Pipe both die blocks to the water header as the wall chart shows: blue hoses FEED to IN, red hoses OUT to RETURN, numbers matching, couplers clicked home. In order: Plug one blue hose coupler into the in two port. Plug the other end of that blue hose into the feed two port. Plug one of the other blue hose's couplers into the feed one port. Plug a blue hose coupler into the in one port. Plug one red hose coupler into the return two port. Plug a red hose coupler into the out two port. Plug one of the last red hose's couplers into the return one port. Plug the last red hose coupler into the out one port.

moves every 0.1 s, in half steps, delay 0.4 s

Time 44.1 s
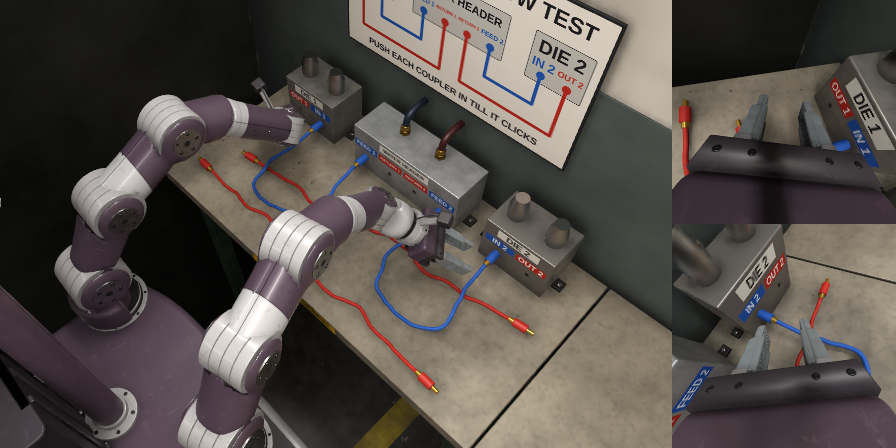C556 R558757400577561485481500402043e481679364 L450755503469561573592500539044e427679423

R551524441499528498500 L480526456500464500500
R545528447499526498500 L483530456499466503500
R527520467499516498500 L491520473498480501500
L495506491500492500500
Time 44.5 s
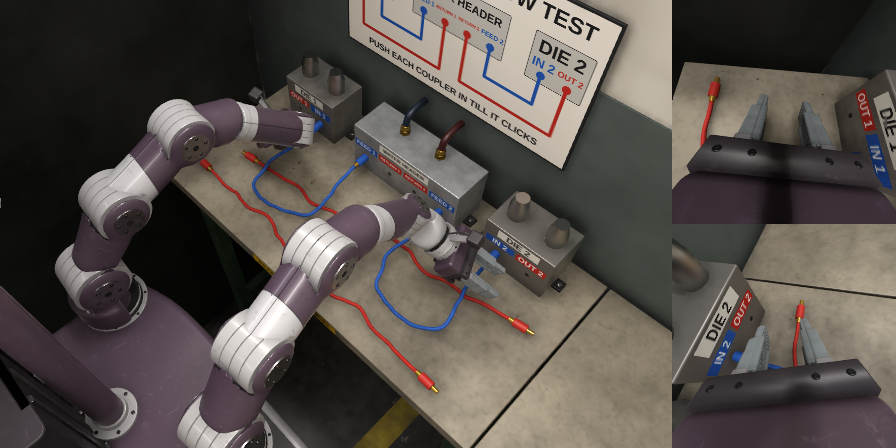C556 R569758387572562468460500408043e489683362 L446756495451562562578500562044e430681423

hold
R497496499502500499500
hold
hold
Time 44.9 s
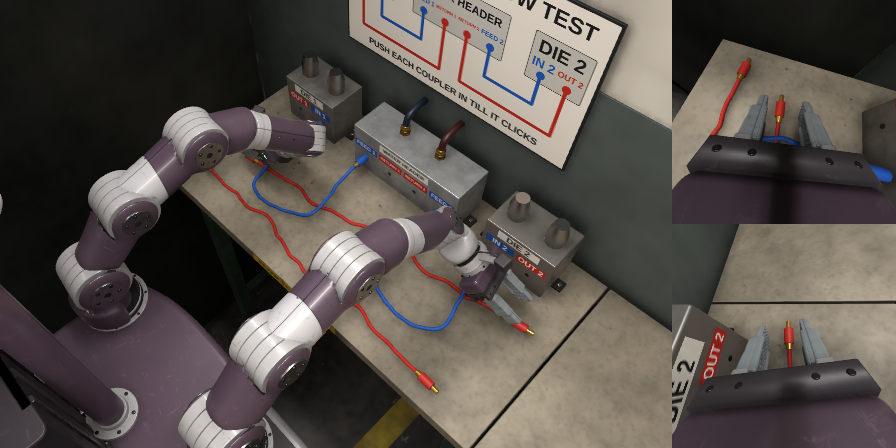C556 R579764376565561455444499417043e497691362 L443762487438561549563500578044e434686424

hold
R497498502 L497498499
L496498500
hold
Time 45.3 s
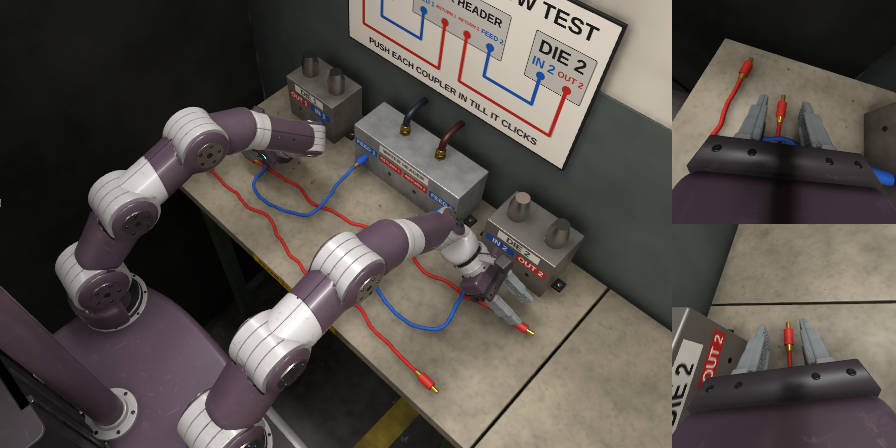C556 R579764376565561455444500417043e497691362 L442762487438561549562500579044e434686424

hold
hold
R505524492500502500492 L489530509499502498492
R508550486501504502500 L480560517
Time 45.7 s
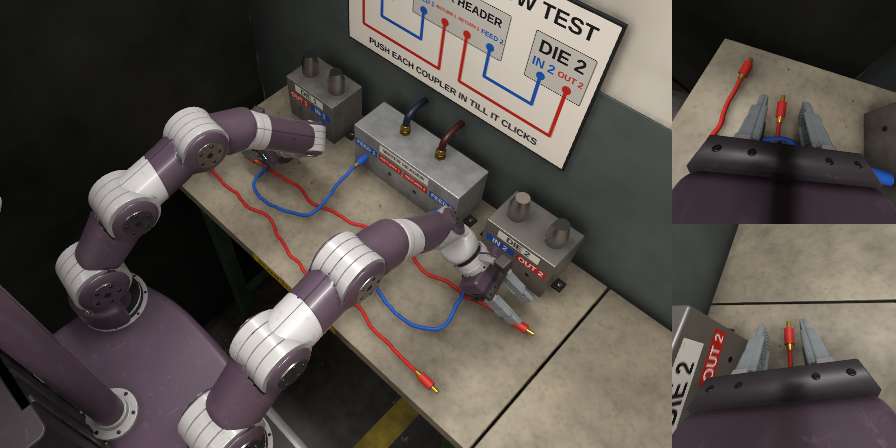C556 R579764376565561455444500417043e497691362 L442762487438561549562500579044e434686424

R507554491 L485560514
R502540496 L493544504502500499500
R498520497 L496522498
hold
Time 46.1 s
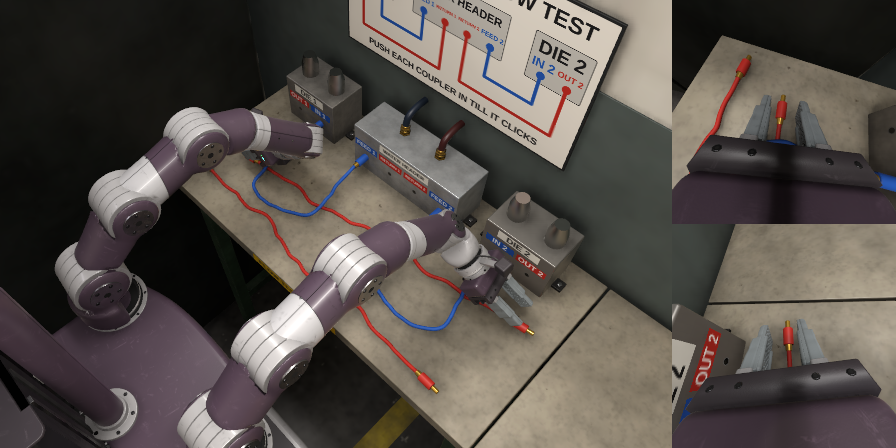C556 R579768375565561455443500418035e498693363 L441767489438562549562500578036e434688425

hold
R499498498500500500464 L499500498500500500464
hold
hold
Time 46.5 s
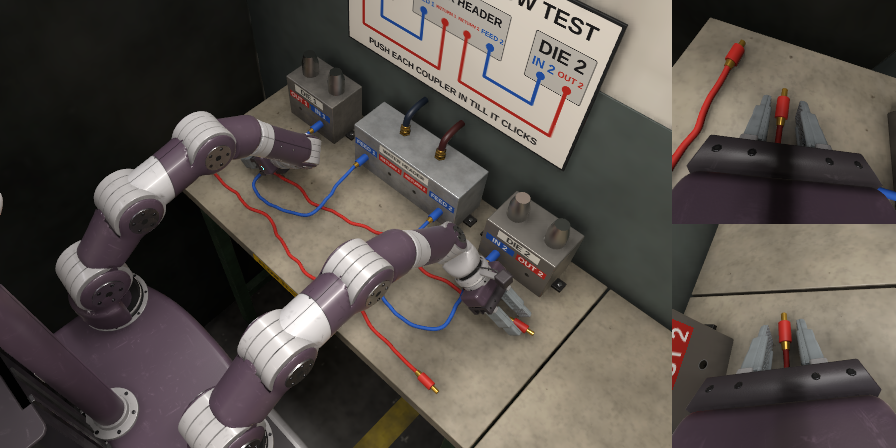C556 R580775375564562454442500418035e501698364 L439775490439562549562500578036e435693428

hold
hold
hold
R483476487 L485474486
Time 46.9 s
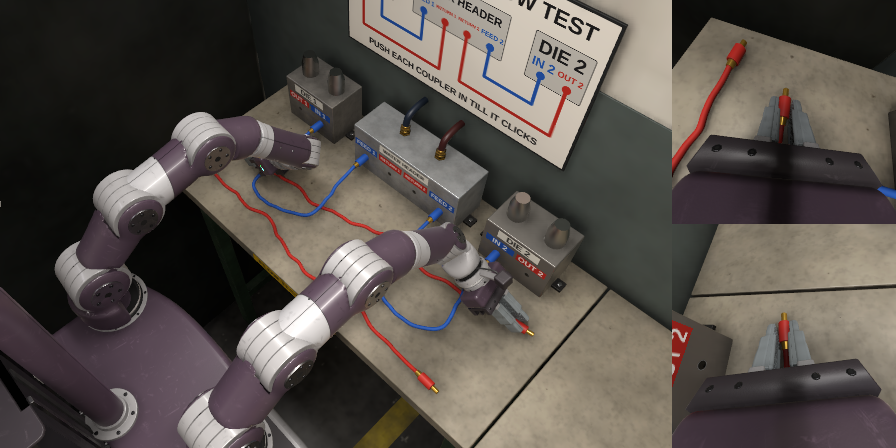C556 R580775374564562454442500418017e501698364 L439775489439561549563500578017e435693428

R465456472500502500500 L470452469499502498500
R442452453500506500500 L456450454499508498500
R428462438500510500500 L446460446500514500500
R421470431500512500500 L442468442499518503500
R424474431498510501500 L448472445498522501500
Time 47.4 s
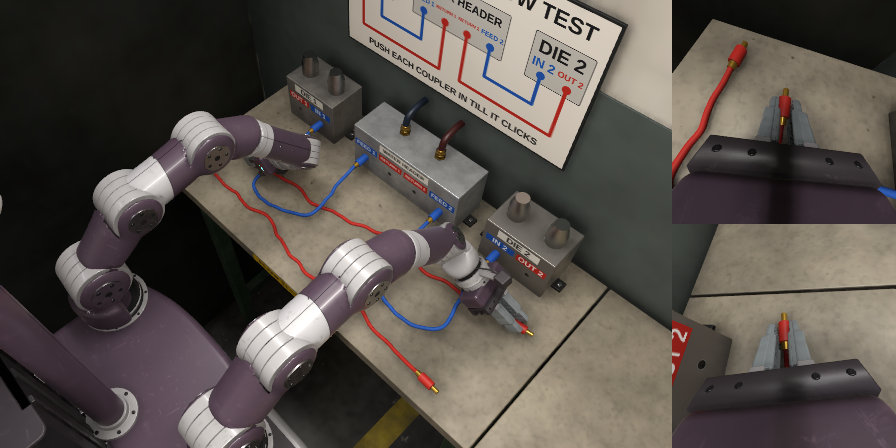C556 R579774374564562455442500418017e499696363 L439773489439561550563500578016e434691427

R446472446499502503500 L472472454498526501500
R475470466498492501500 L504468467498530501500
R510472494498480501500 L546468487500532500500
R540474516498468501500 L575472504500534500500
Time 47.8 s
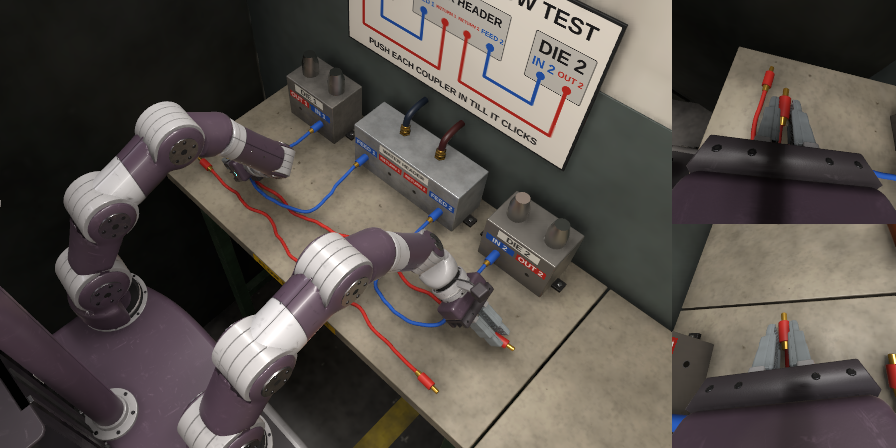C556 R565765362563561452438501421017e491682356 L428764478444562556571499571016e425676417

R547480528500464500500 L587480509500536500500
R544488530502464499500 L586488504500538500500
R537492531502464499500 L585494498500538500500
R534494533500464500500 L588498496501536497500
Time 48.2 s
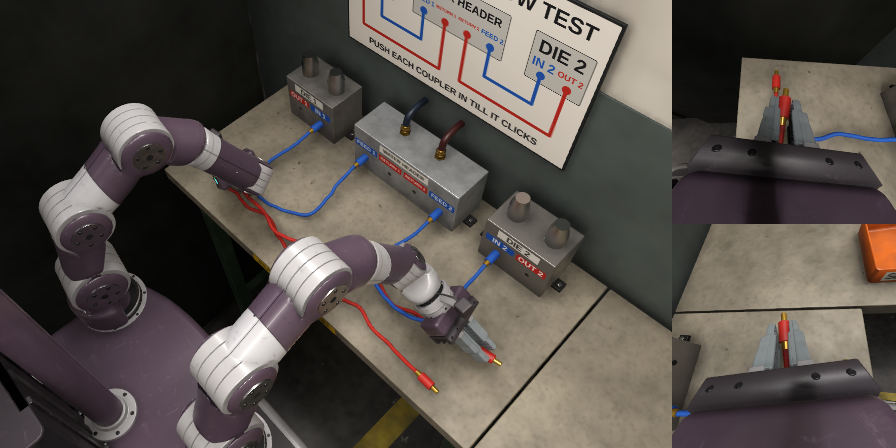C556 R560759354565561455444500417016e485674349 L429758471458562566584500554016e418668408

R532496534500462500500 L591498492501536497500
R529498534501462502500 L592498489499538498500
R523496535501462502500 L591498485499538498500
R520496537502464503500 L592498482501538497500
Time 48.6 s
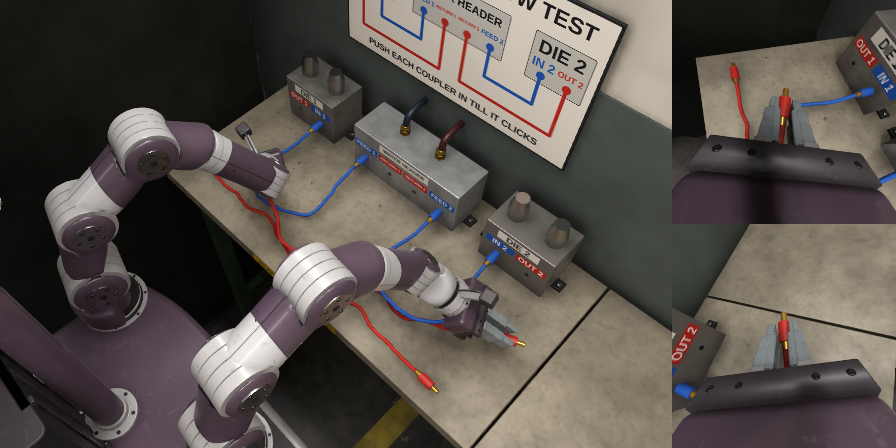C556 R570757361574562474467500405016e487673346 L448755472477562575596501529016e421668406

R514498536500464504500 L592498478501538497500
R512498535499462505500 L593498472499538498500
R506500534499462505500 L591500469500538500500
R502500531500464504500 L589500465500538500500
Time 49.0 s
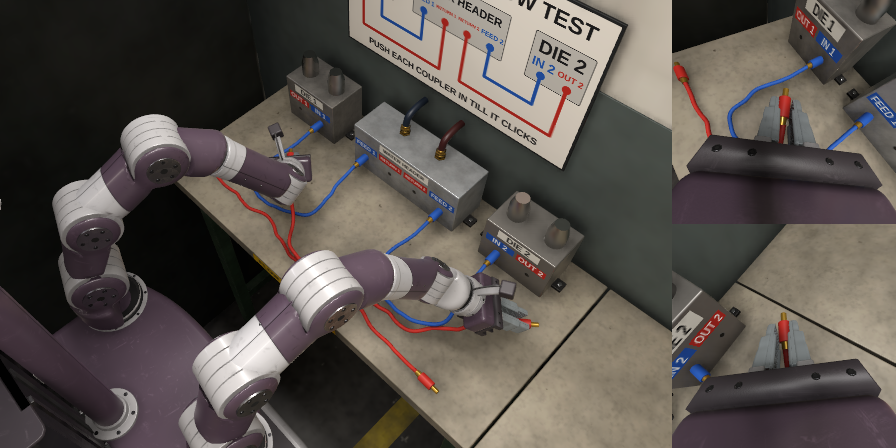C556 R577757369578563496495499400016e489673343 L469755470498562578600501502017e425670404

R497502530500464504500e506514487 L588502461499536498500
R492504526499464503500 L584504457499536498500e526510496
R490510522500464500500 L580508454501538497500
R487514522502464499500 L577514454501536497500
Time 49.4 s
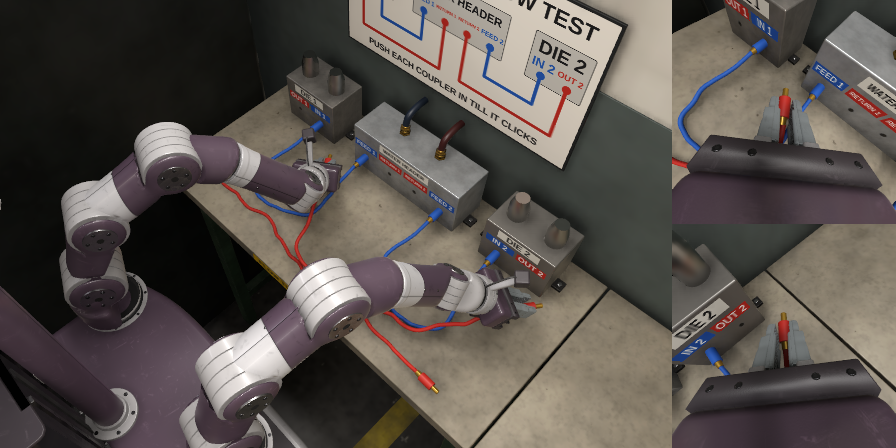C556 R580757377573566516522499402016e491674341 L489756465520562576597501474017e430673402

R487518524504466495500e477590477 L572518452499534498500e515512498
R490520527507470491500 L566522451499532498500
R495526526507474491500 L556532462499526498500
R499528522506482494500 L542532477499520498500
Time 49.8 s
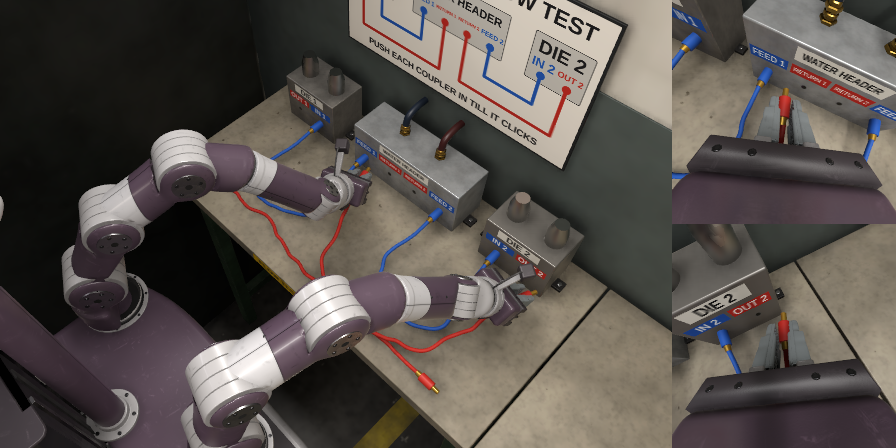C556 R580759383565567535547500412016e490681337 L508757456539562568586501449017e435676401

R498518513504490495500 L522520489
hold
hold
hold
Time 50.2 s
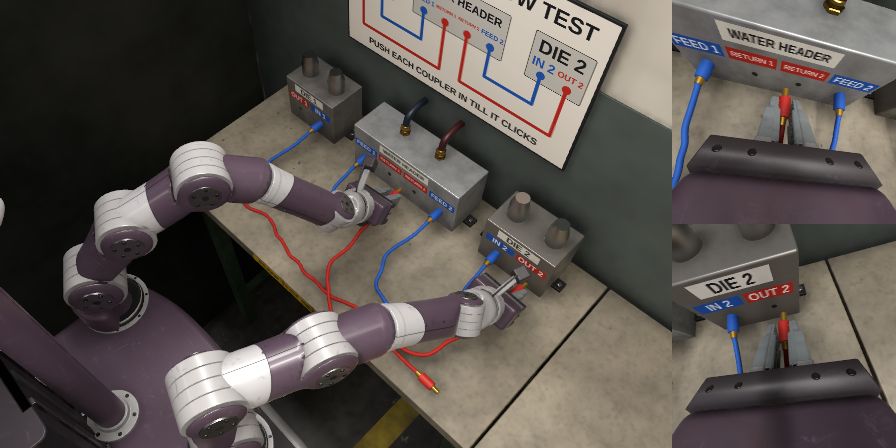C556 R579764389558563551566500425016e487698333 L523763446554562557573501431017e441681400

L497500499
hold
R499498503 L499498503
R499498505 L500498504
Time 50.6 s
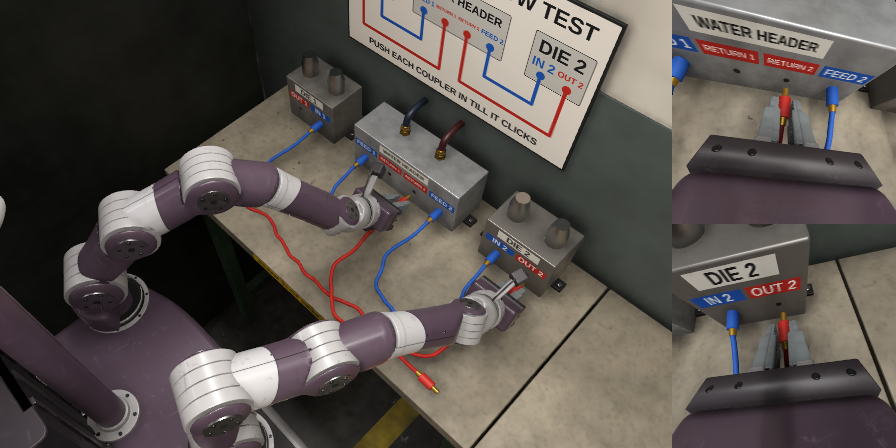C556 R579767390557561554569500428016e487703333 L526766445557562554569500428017e443684400

R499498510 L503500505
R500496512 L504500507
R502496511 L505500509
R502498508 L504498507
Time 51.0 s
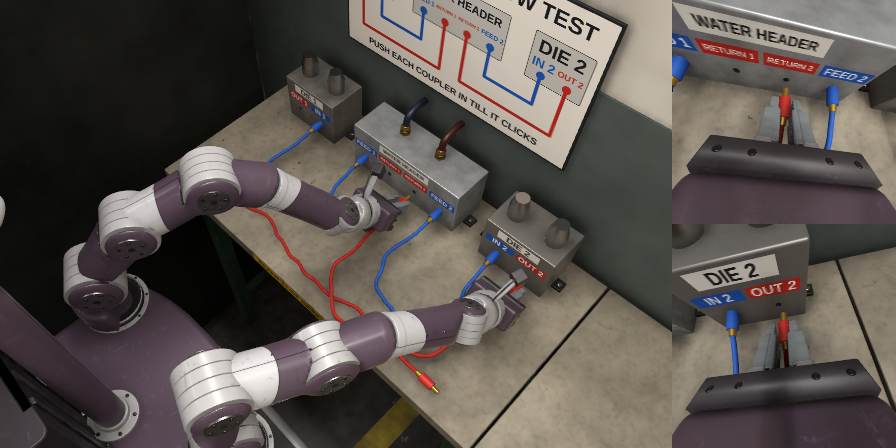C556 R579767390557561554569500428016e487703333 L526766445556562554569500428017e443684400

R504496507 L504498507
R504494507 L504496507
R504498507 L504496507
R505498509 L504498507
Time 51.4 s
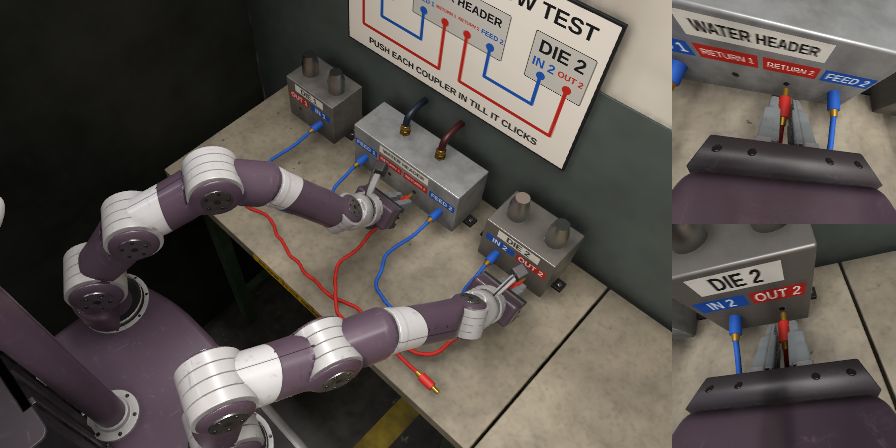C556 R580767393557561554569500428016e489703335 L528766447556562554569500428017e444685401

R505500509 L505500509
R496498498 L497500499
hold
hold
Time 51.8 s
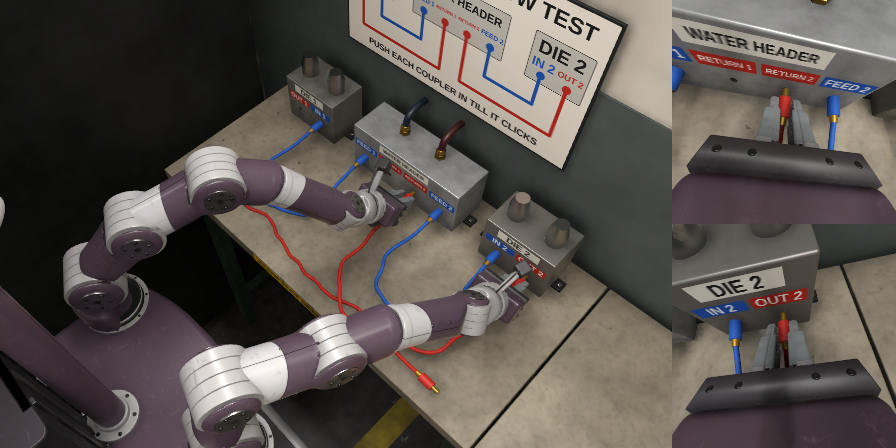C556 R581767394557561555569500428016e490703336 L529766448556562554569500428017e445686402

hold
hold
hold
hold
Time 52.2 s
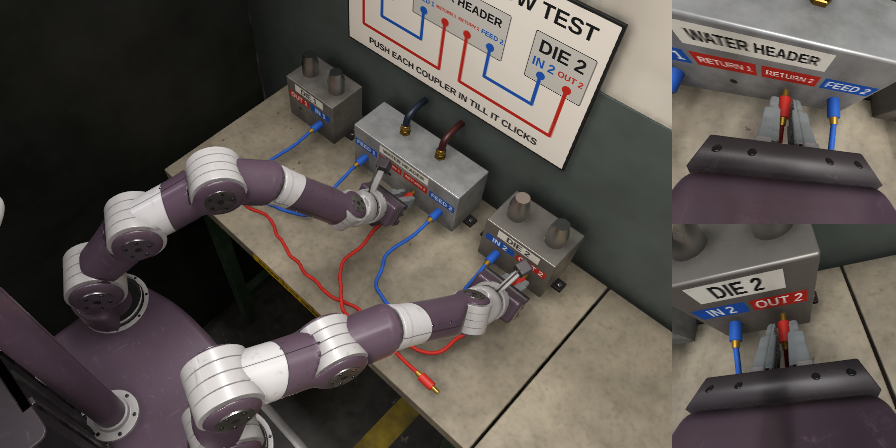C556 R581767394557561555569500428016e490703336 L530766448557562555570500428017e445686402

hold
R498498501
R502498503
R503498505
hold
R502498503500500500500
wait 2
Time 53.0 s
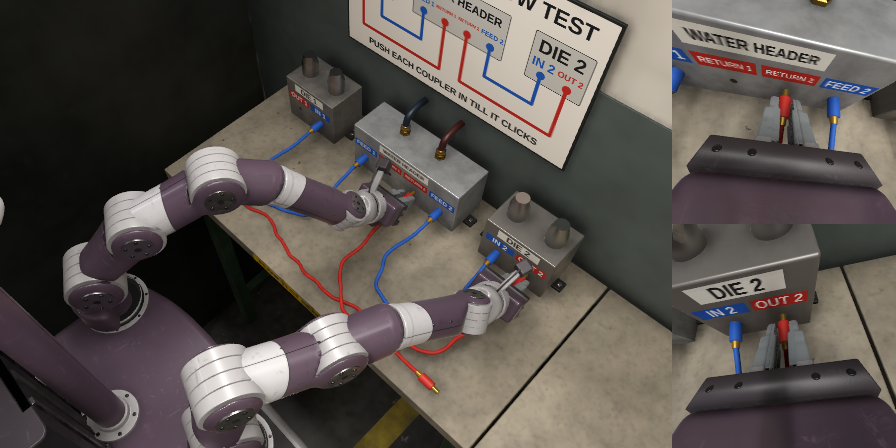C556 R582767395557561555569500428016e491703336 L529766448557562555570500428017e445686402

L497498499
L495498499
L495500499
L497502499
hold
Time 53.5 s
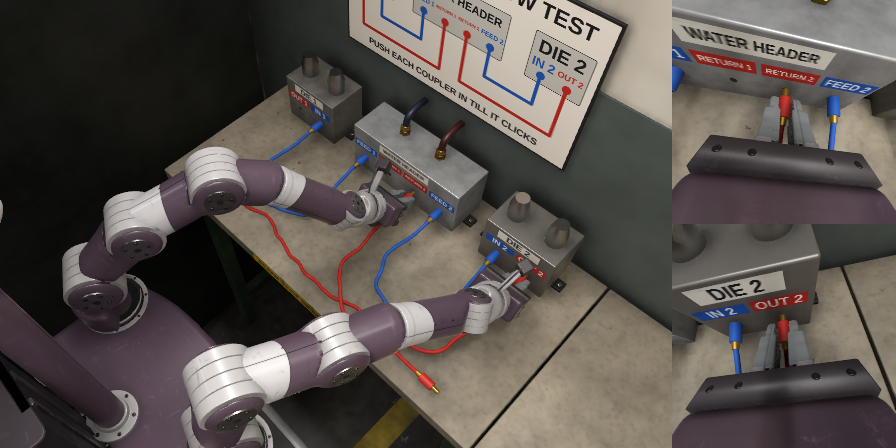C556 R582767395557562555569500428016e491703336 L529766448557562554569500428017e445686402

hold
hold
L498498501
L499498503
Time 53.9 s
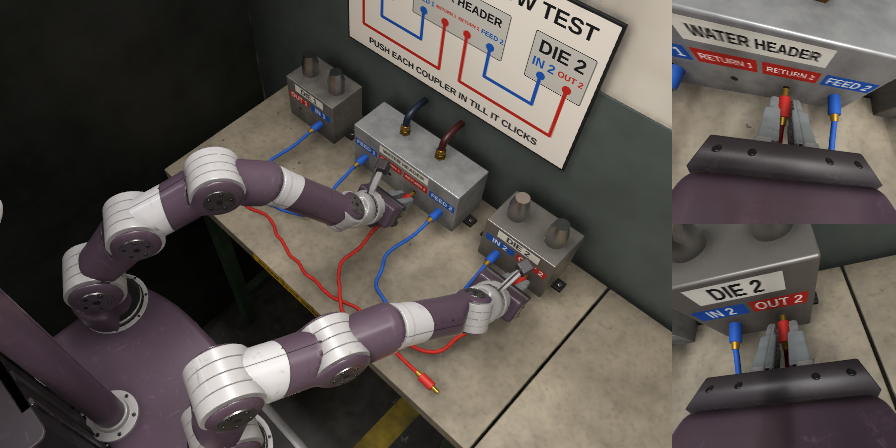C556 R582767395557562554569500428016e491703336 L529766448557562554569500428017e445686402

L502498503
L502498503
L503498505
hold
R500498504
hold
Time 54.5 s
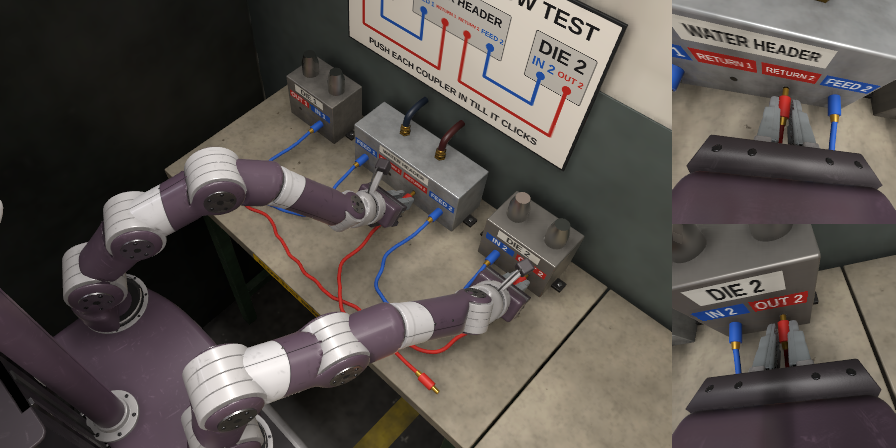C556 R582767395557562554569500428016e491703336 L529767448556562554569500428017e445686402

hold
L502500503
L503500505
L501498506
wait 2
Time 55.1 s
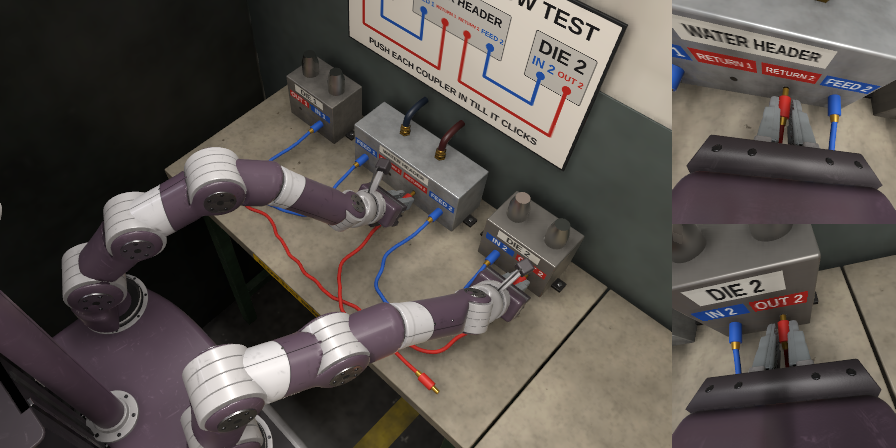C556 R582767395557562554569500428016e491703336 L529766448556562554569500428017e445686402

L501494506
hold
L503496505
L504494502
